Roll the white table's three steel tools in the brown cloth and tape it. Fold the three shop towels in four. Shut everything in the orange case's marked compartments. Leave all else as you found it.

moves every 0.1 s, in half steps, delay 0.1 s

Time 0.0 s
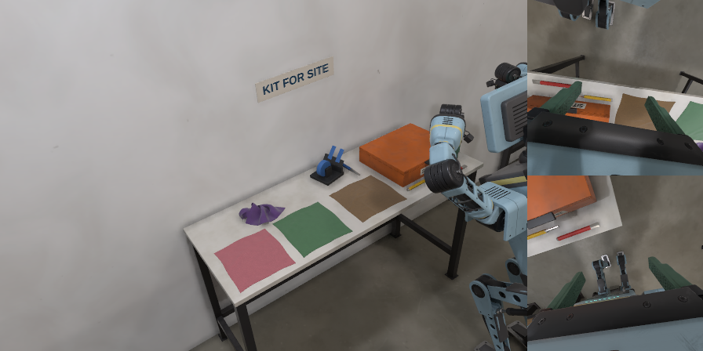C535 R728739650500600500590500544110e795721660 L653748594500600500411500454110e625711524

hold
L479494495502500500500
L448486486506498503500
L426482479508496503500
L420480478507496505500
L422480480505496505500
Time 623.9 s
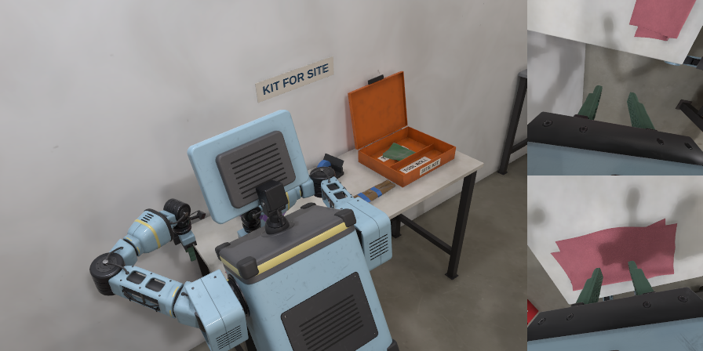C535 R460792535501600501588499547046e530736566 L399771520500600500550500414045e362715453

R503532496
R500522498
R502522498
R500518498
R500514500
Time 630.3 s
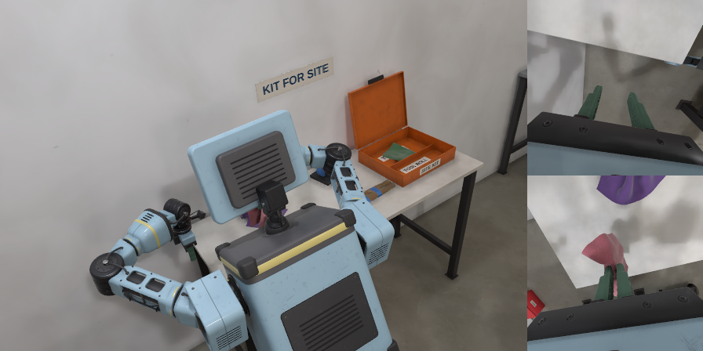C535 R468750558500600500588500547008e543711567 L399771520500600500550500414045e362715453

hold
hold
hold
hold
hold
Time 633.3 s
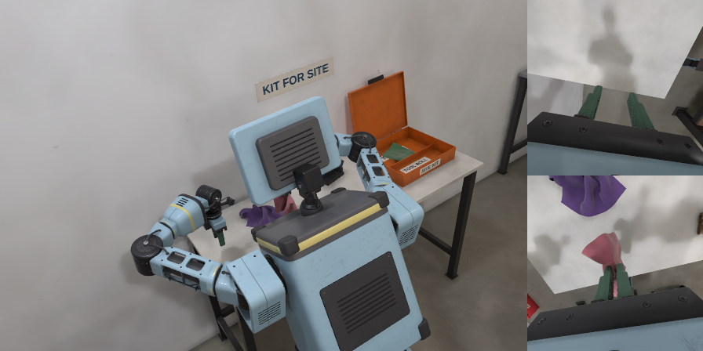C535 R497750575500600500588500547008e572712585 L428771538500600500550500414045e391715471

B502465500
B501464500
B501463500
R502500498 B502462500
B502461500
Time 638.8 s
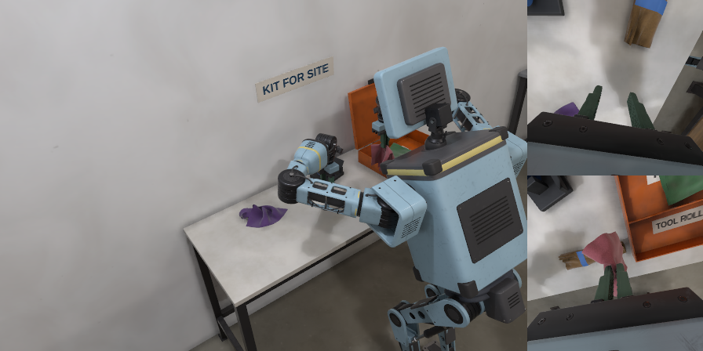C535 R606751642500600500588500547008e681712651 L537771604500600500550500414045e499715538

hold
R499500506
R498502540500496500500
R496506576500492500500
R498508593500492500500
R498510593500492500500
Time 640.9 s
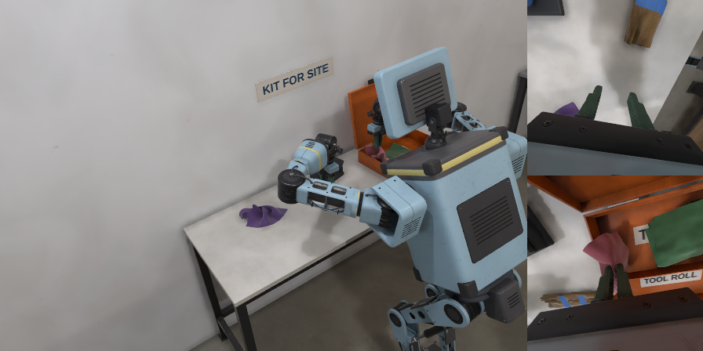C535 R609777683493600496584508553008e683727653 L537771604500600500550500414045e499715538

R531514519492500513500e538508500
R531516519492500513500
R531518519492500513500
R531522519492500513500
R530524519492500513500
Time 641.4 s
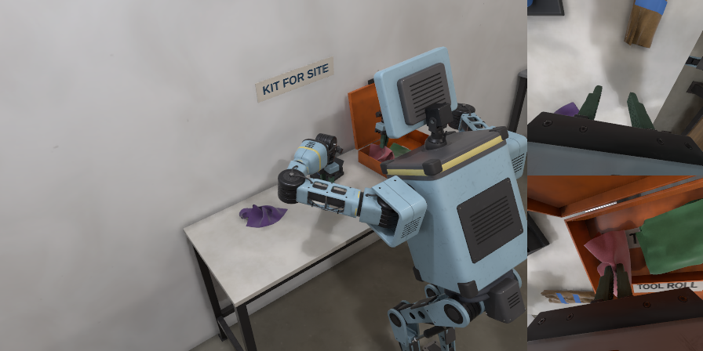C535 R618781688482598488583522552008e692731653 L537771604500600500550500414045e499715538

R528526518492500515500
R528526518492500515500
R526528516492500513500
R524528514492502513500
R520528513494500511500
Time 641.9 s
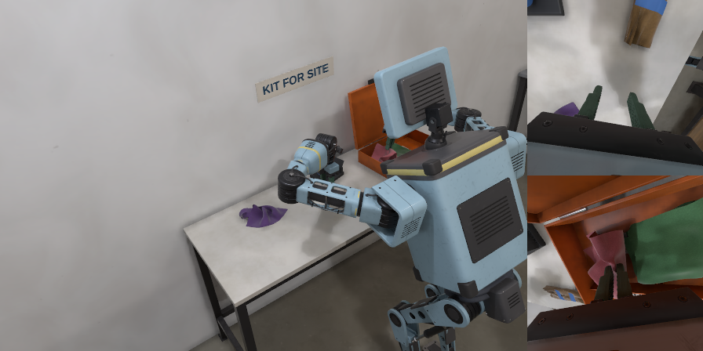C535 R624788693471594481579535550008e697736652 L537771604500600500550500414045e499715538

R520526513494500511500
R517524511494500511500
R515520508495500509500
R513518508495500507500
R511516508497500508500
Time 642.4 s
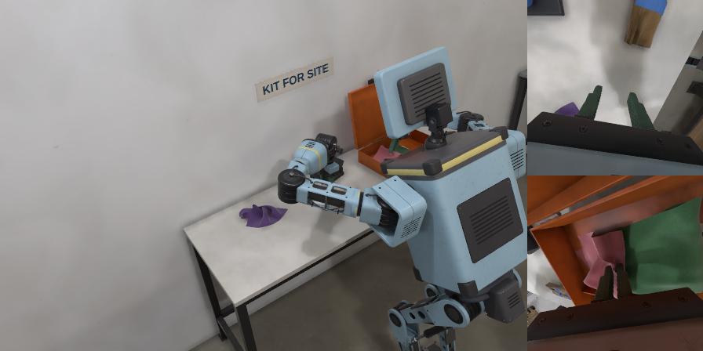C535 R630795696461589476575546547008e700741650 L537771604500600500550500414045e499715538

R507512505497500506500
R507510505497500504500
R506506503497500504500
R504504501
R502502500e500510498
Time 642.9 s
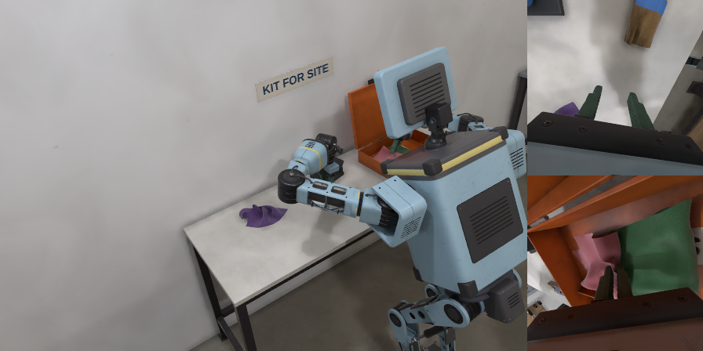C535 R631797697458587474574550546008e700743650 L537771604500600500550500414045e499715538

hold
hold
hold
hold
R500498500500500500505
R500498500500500500511
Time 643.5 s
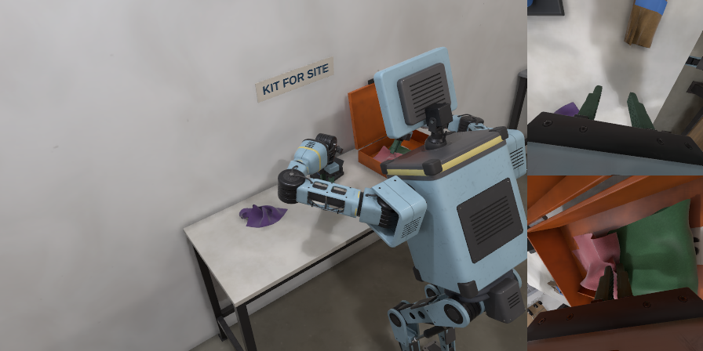C535 R631797697458587474574550546010e700744650 L537771604500600500550500414045e499715538

R500498500
R500498500500500500509
hold
R500494500500500500503
R504484503
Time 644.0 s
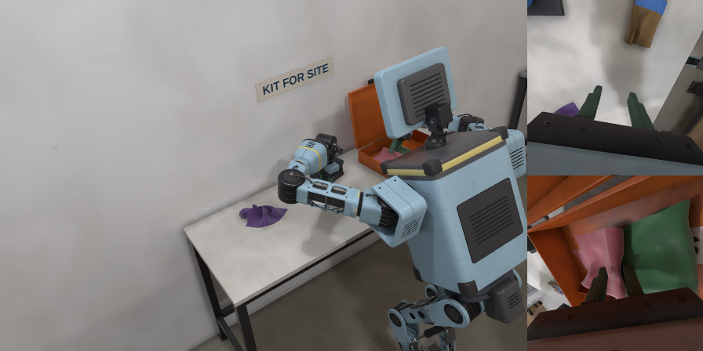C535 R631797697458587474574550546031e701744650 L537771604500600500550500414045e499715538

R507472505500500500503
R511466506
R510466503500500498500
R500466500508500489500
R488464496514500478500
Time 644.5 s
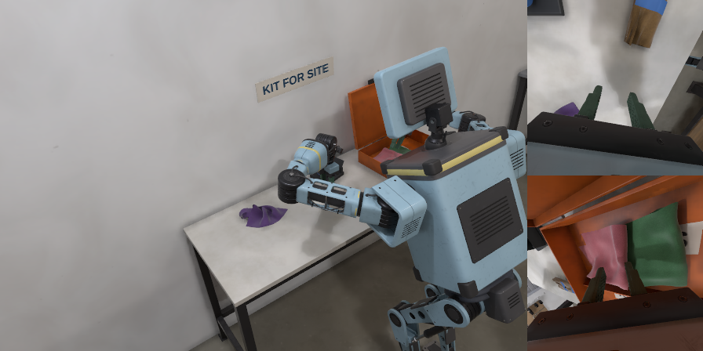C535 R633789698459588474574548546034e702741650 L537771604500600500550500414045e499715538

R483462493516500472500
R483462493517500470500
R484462496517500470500
R484464496516500474500
R490478497511500483500
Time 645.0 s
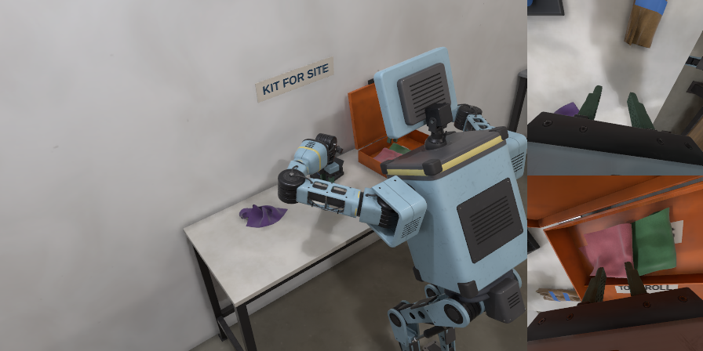C535 R629779697483598489583521552034e697732652 L537771604500600500550500414045e499715538

hold
R502500500
hold
R498498498500502500500 L502500502
R490492488500512500500 L506500511503500496500
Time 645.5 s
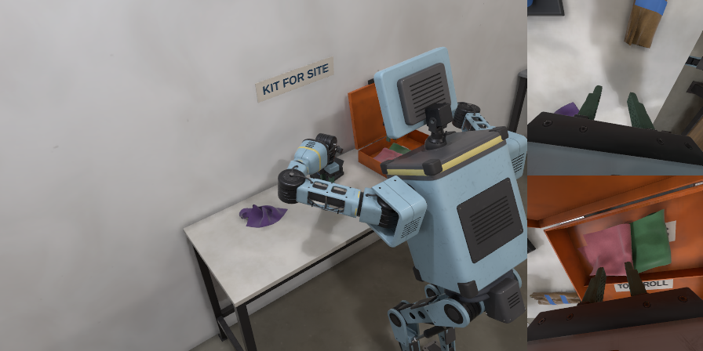C535 R628777696487599492584515552034e695730652 L537771604500600500550500414045e499715538

R481484477500526500500 L513500522503502494500
R478480472500532500500 L516502527503502494500
R478480472498532500500 L516502529503502492497
R478480472498532500500 L516502529503502492500
R476480470500534500500 L516502529503502492500
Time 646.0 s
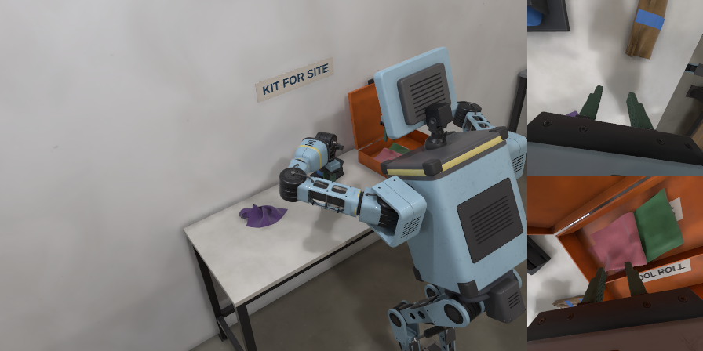C535 R623772689486599496595514527034e696728652 L540771612506600503549500413042e501717543

R478482472500534502500 L516500529505500493500
R480484473498532502500 L516500529505500493500
R480490473494532499500 L516500529503502494500
R478496474492532501500e490492502 L516502529503502494496
R477502476490534500500 L516502529503502492500
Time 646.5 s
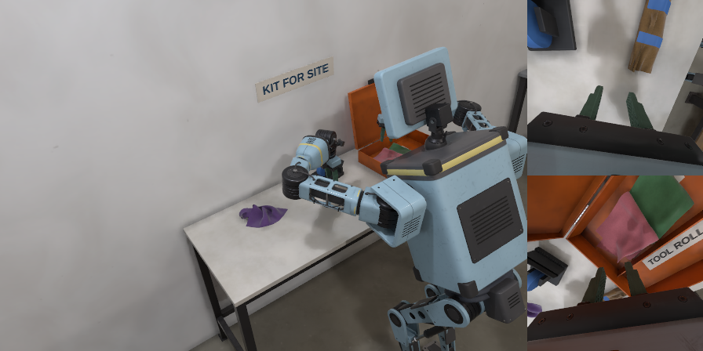C535 R617768682485599497599515496034e695727652 L544771619512599506548500412038e504718548

R478504474488534500500 L516502527503502492500
R478502474488532500500 L516500527505502493500
R478504474490534502500 L516500529505500493500
R477504476490534502500 L516500529503500492500
R479504477488532500500 L516502527503502494497
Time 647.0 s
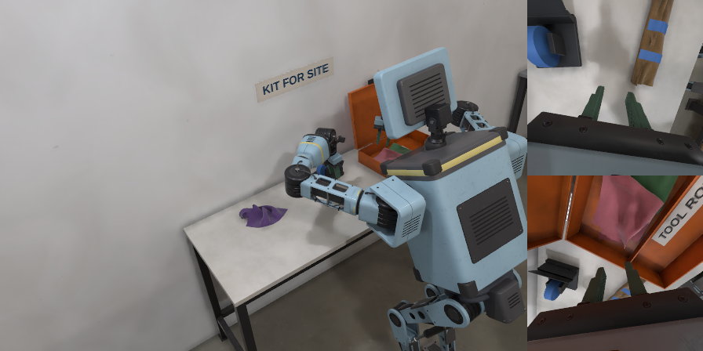C535 R611769676482598493593515467034e693727653 L548771626518598509547500412038e506720552

R477504476488532500500 L514502524503502494500
R477504476490534500500 L512500524503502494500e512498516
R477504476490534500500 L512500524503500494500
R477504476490534502500 L513500522505500495500
R477506476488532502500 L511502520503502494500
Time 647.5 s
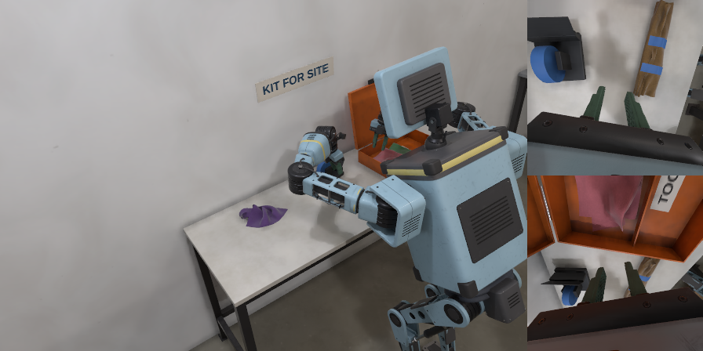C535 R605771669478597489576510436034e690729653 L552772634524596512546500411035e509721557

R477502476488532500500 L511500520503502494500
R477504476490534500500 L510500516
R477504476490532502500 L506500511502500498497
R479504479490530500500 L505500509502500498500
R482502483492526501500 L505500507
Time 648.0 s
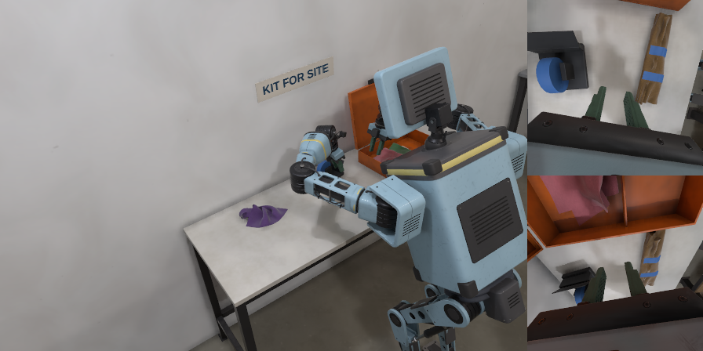C535 R599771662474595486553502415034e687730653 L554772638527595514545500411032e511723559

R488502488494518501500 L503500507500500498500
R493500493496510501500 L503500507
L503500505500500498500
R498500498500502500500
hold
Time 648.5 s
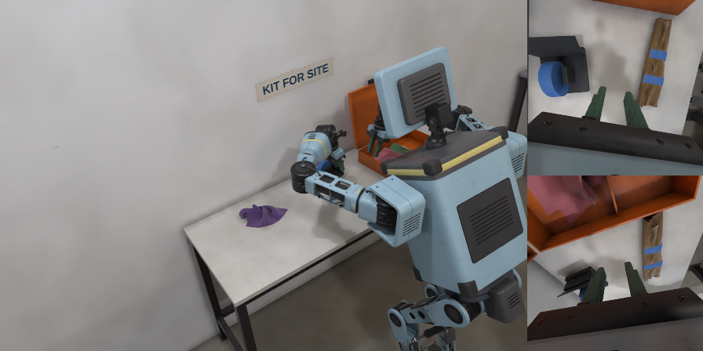C535 R597772660472595486545500411034e687731653 L555772639528595514545500411032e512723560

R500500500
hold
B500502500
B500504500
B500507500
L498500500 B500510500
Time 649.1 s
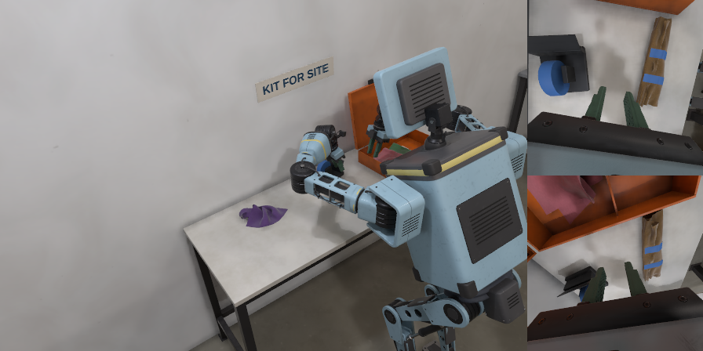C535 R596772660472595486545500411034e686731652 L553772638528595514545500411032e510723560

B499513500
B499515500
B499518500
R500500500 B500521500
B500523500
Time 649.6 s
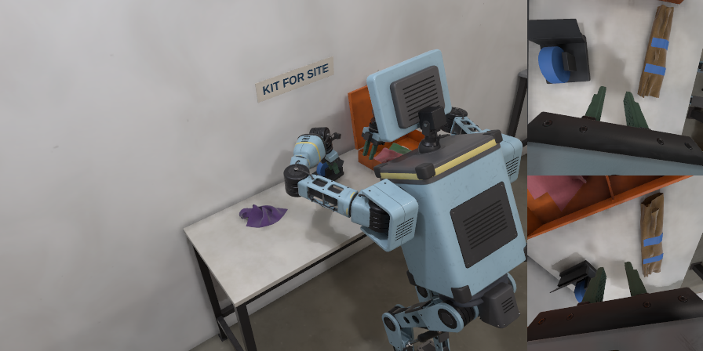C535 R588772655472595486545500411034e678731647 L546772634528595514545500411032e503723555

B499525501
B499527501
B499529500
B499531500
B499534500
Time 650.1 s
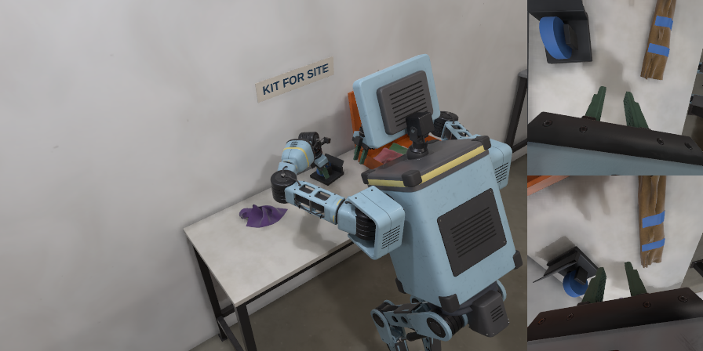C535 R577772648472595486545500411034e668731642 L534772627528595514545500411032e493723549

B499535500
B498536500
B498537501
B499538501
B499539500
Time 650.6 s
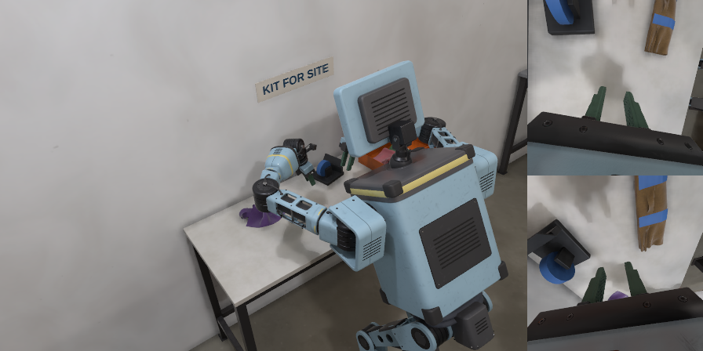C535 R560772638472595486545500411034e652731632 L518772616528595514546500411032e477723539

B499539500
B499540500
B499540501
B498540501
B498540500
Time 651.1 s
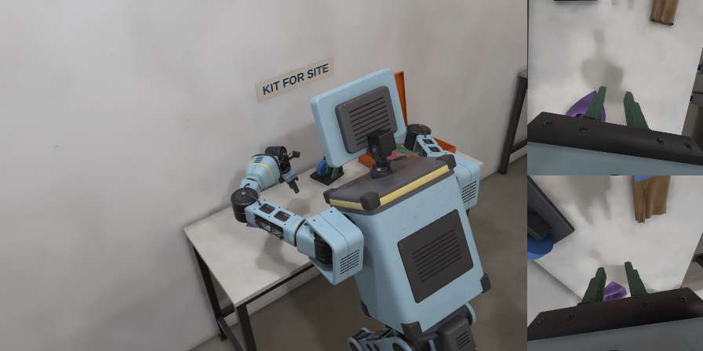C535 R539772626472595486545500411034e630731618 L497772604528595514546500411032e455723525

B499540500
B499539500
B499538500
B499536500
B499535501
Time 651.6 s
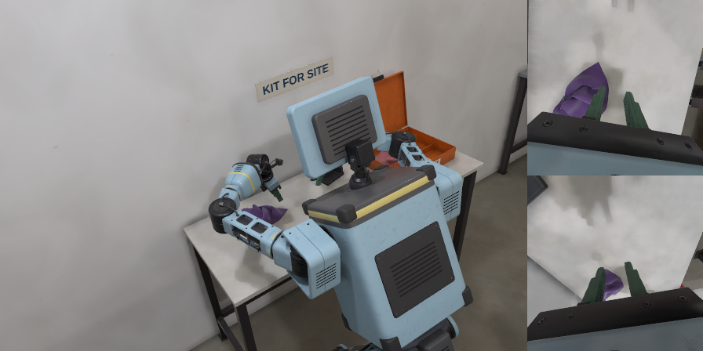C535 R522772615472595486545500411034e612731608 L479772593528595514546500411032e437723514

B498534501
B498533500
B499531500
B499529500
B499527500
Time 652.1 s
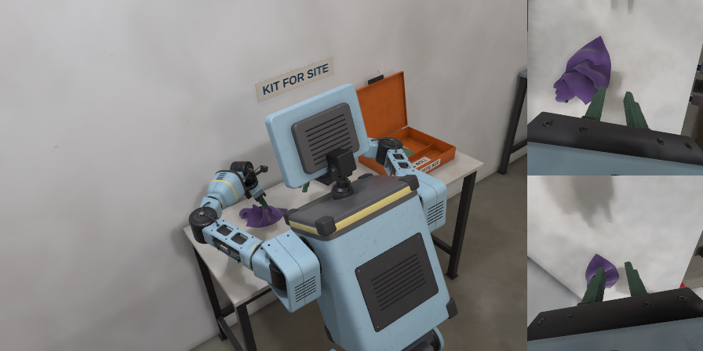C535 R507772605472595486545500411034e597731598 L465772584528595514546500411032e422723505

B499524500
B500522501
B500519500
B499517500
B499514500
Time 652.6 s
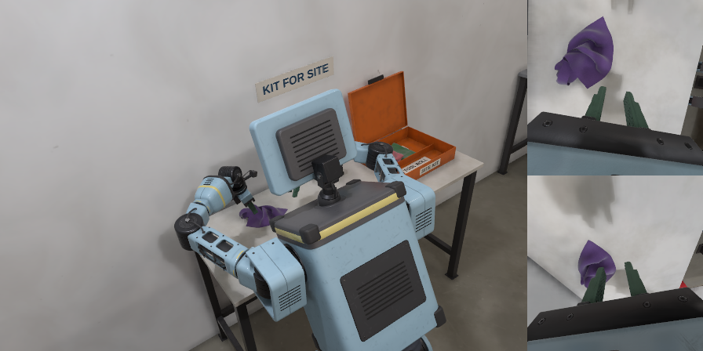C535 R497772600472595486546500411034e587731593 L455772578528595514546500411032e412723499

B500512500
B500509500
B500506500
hold
hold
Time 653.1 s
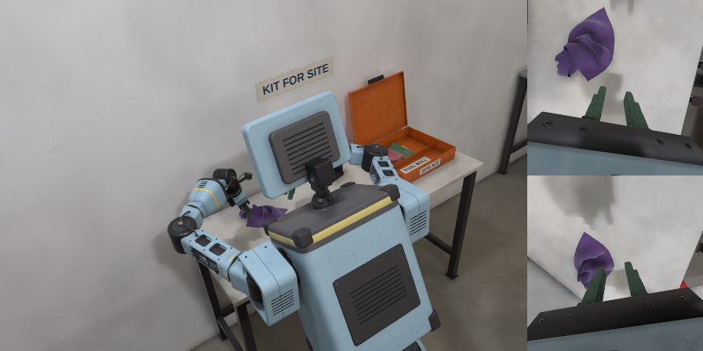C535 R493772597472595486546500411034e583731590 L451772576528595514546500411032e409723497

hold
hold
hold
R489526519500500500497 L498526524
R480552537 L497554548
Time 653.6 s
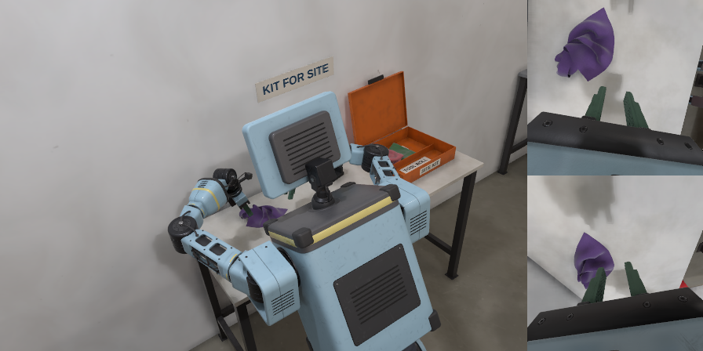C535 R493772598472595486546500411034e584731590 L451772576528595514546500411032e409723497

R477566547 L495568558
R477562547 L493564558500502500500
R475560543 L495562556
R476558539502502500500 L498562554
R482554526 L500556538
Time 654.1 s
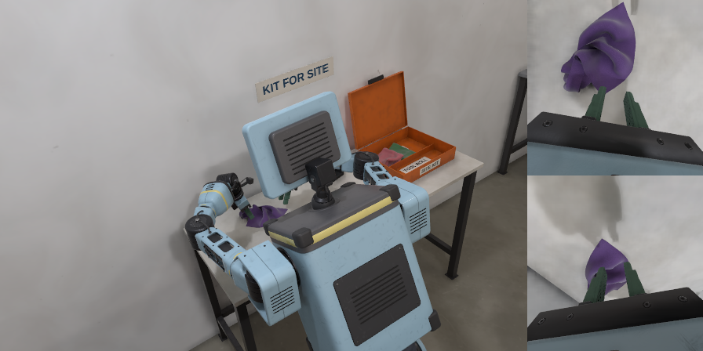C535 R486790610472595485545500411031e573739589 L449791593528595514545500411032e422733510

R488548512 L503548519
R490542502 L505542509
R490540500 L505540509
R494532501 L503534507500500498500
R498522500 L501522504
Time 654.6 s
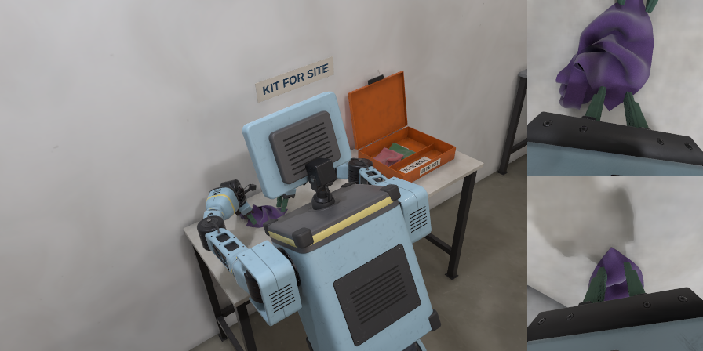C535 R484802612472595486545500411031e568744587 L450802596528595514545500411032e428739513

R498510500 L502510500
hold
L500502500500500502497
L500502500500500500496
L500500500500500500500
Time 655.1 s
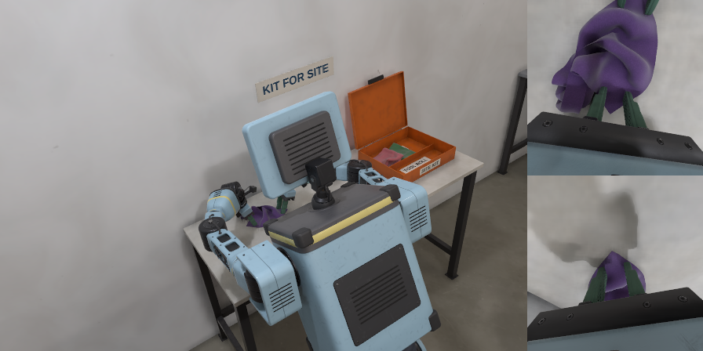C535 R483803612472595486545500411031e568745587 L450803596528595514545500411028e428740513

L500500500500500500503
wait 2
L500502500
R500502500
R498506498 L502504500
R498508498 L502506500
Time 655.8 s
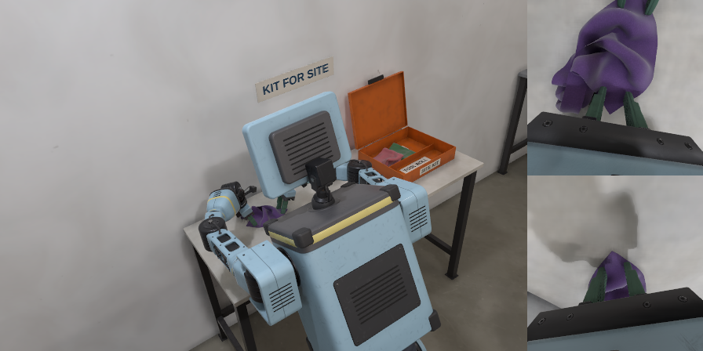C535 R483803612472595486545500411031e568745587 L450803596528595514545500411031e428740513

R498508500
R498508500
hold
L502508500
R500508500498500500494 L502508500500500500494
L500506500
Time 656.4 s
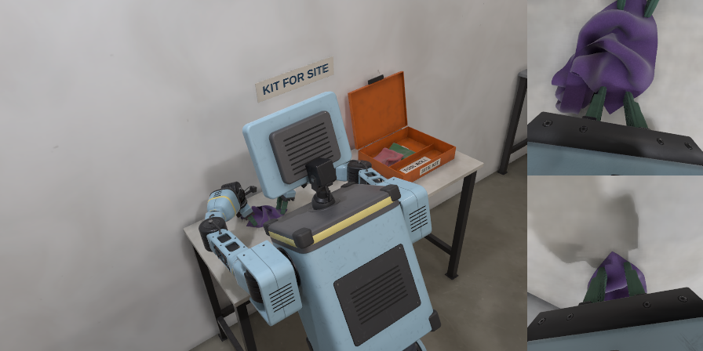C535 R483803612472595486545500411031e568745587 L450803596528595515545500411031e429740513

hold
L500508500
R500508498500500500497 L500508500498500500496
R500508498500500500497
R500508500500500500495 L498506500500500500495
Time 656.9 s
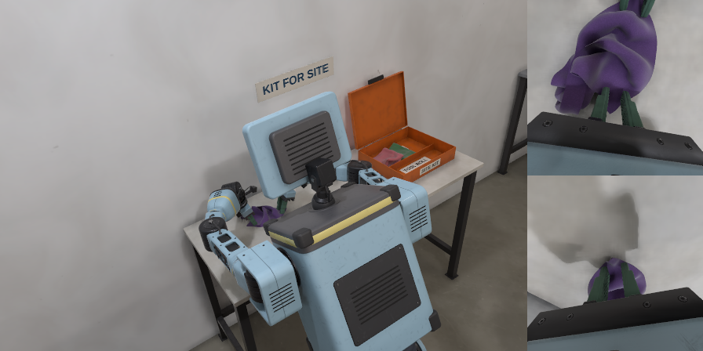C535 R483803612471595486545501411022e568745587 L451803596528595514545500411021e429740513

hold
R500508500498500498495 L498508500500500500495
hold
R500508500500500500494 L500508500498500500494
R500508500500500500494 L500508500498500500494
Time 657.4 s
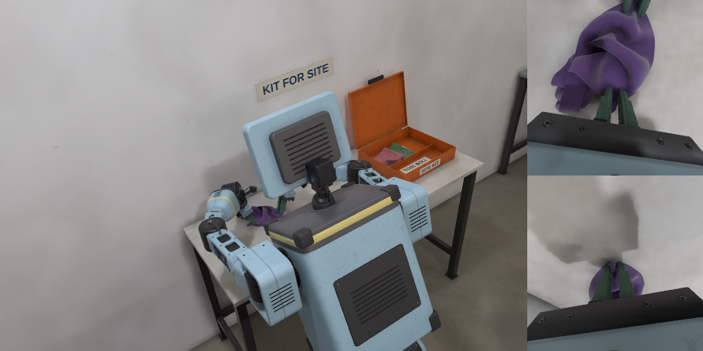C535 R483803612471595486545500411003e568745587 L451803596528595515545500411002e428740513

R502508500500500498495 L500508500500500500495
hold
hold
R500508500498500500500
hold
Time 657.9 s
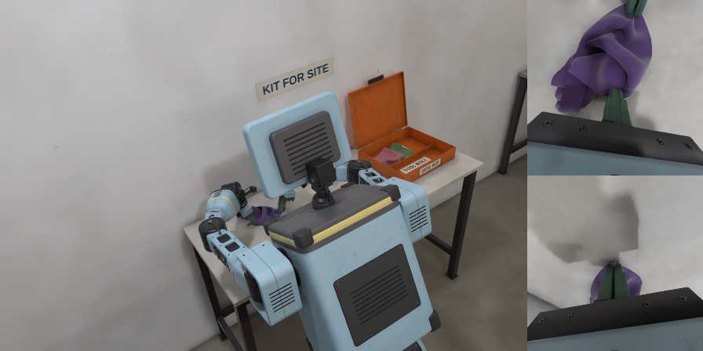C535 R483803612472595486545501411002e568745587 L451803596528595515545501411000e428740513

hold
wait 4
L496498497498500502500
L493488495
L491480495
L491478495498500500514
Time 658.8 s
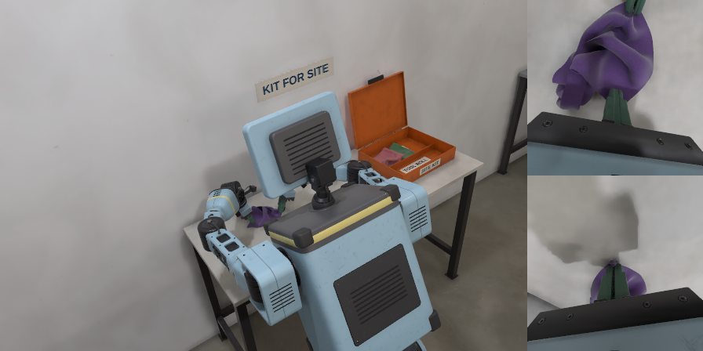C535 R483803612472595486545500411002e568745587 L450801595528595514545500411000e427739512

L492484497
L496490499500500500519
L498492498
L498490498500500500513
L498490498
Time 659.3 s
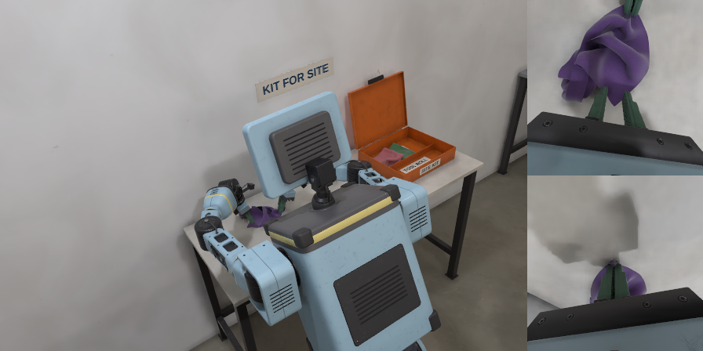C535 R483803612472595486545500411002e568745587 L449798594528595514545500411040e425737512

L498492500
hold
hold
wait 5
R502506500497500508500 L504506503497500504500
R502504500491500517500 L508508503497500508503
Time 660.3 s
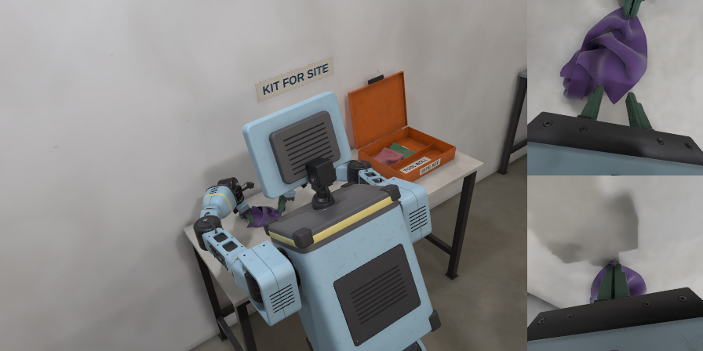C535 R483803612472595486545500411002e568745587 L448796594528595513545500411040e425737511

R502502500488500523500 L512510504497500510500
R500502500488500523500 L510510503494500511500
R500500500489500521500 L508512503494500513500
R500500500489500519500 L508516503494500515500
R500500500494500513500 L508518503492500513500
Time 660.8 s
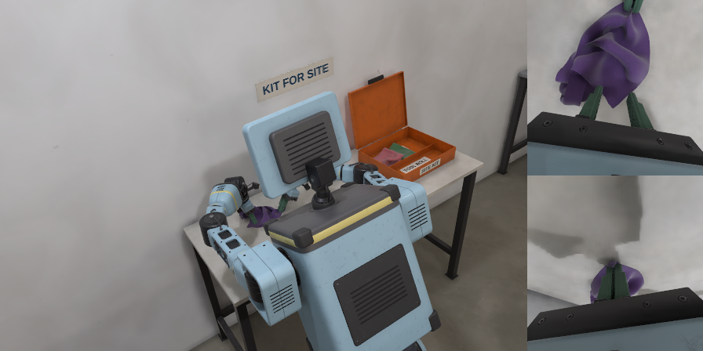C535 R483803612454586477545500411002e575751586 L451800595518598509545500411043e432736516

R502500500497500508500 L506518503494500513500
R502502500497500504500 L504516503496500512500
R500502500 L504514503497500506500
L502510500
L502508500
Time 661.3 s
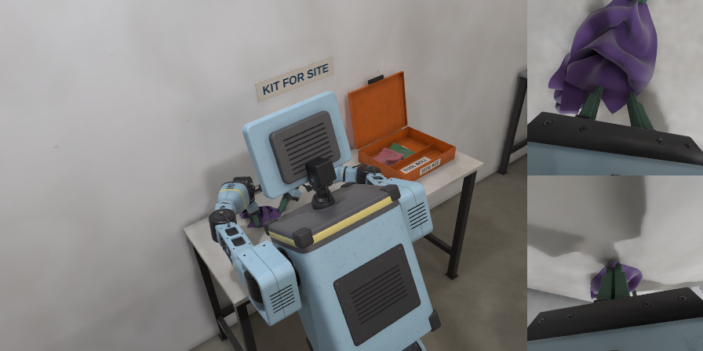C535 R483802612450583474545500411002e576752586 L452803596509599504545500411043e437737519

L500504500500500502497
L500504500500500502496
hold
L500504500500500498503
hold
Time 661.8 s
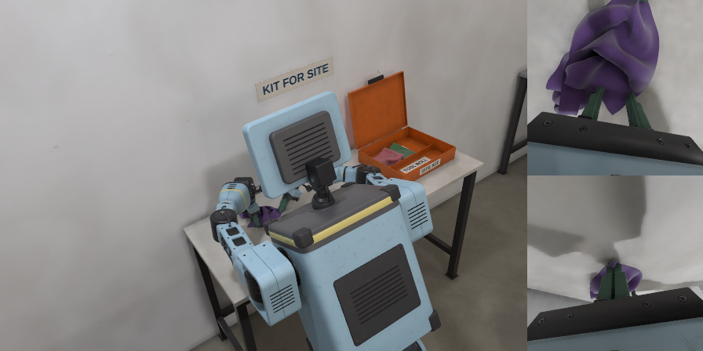C535 R483802612450583474545500411002e576752586 L452804596508600504545500411039e438737519

hold
hold
hold
L500506500
hold
L502508500498500500500
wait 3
